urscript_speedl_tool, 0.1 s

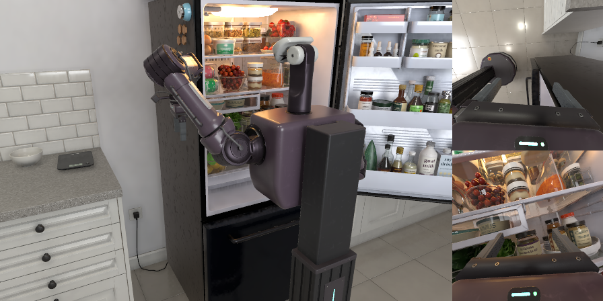R 185 405 1649, -26 -39 88, 92 18 35, 102. L -180 388 1275, 0 100 0, -32 0 95, 110. Camera 1572, 0 34 94, 100 0 0

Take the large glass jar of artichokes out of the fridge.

speedl(in_tool([-0.105, -0.024, -0.045, 0.09, -0.33, -0.45]), a=5) # right
rq_move(19) # right
speedl(in_tool([0.000, 0.000, 0.000, 0.00, 0.00, 0.00]), a=5) # left
rq_move(0) # left
